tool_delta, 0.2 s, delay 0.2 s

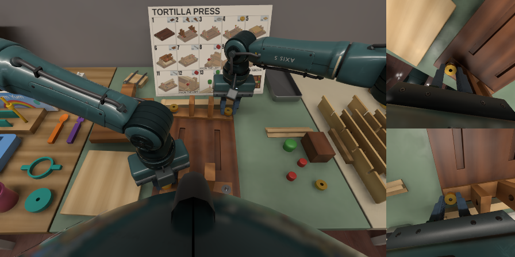R 113 437 431, 0 100 -1, -100 0 0, 27. L -66 433 187, 0 100 0, 92 0 39, 27. Base. Head 0 51. Camera 501, 0 78 63, 100 0 0

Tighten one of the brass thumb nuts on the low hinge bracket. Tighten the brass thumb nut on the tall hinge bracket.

R500500500500500605473 L500500499500500608473 B500500500
